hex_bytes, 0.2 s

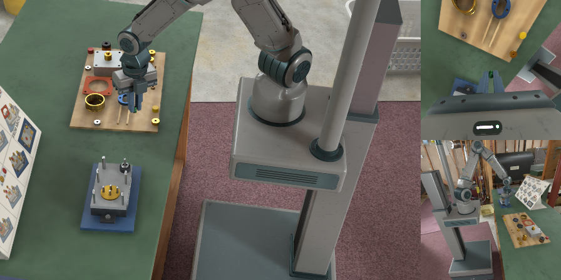R -116 1165 1369, 0 100 0, 87 0 49, 10. Base. Camera 1286, 5 68 73, 100 -8 0

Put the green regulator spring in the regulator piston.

6096C27C0800800800EE6800800800
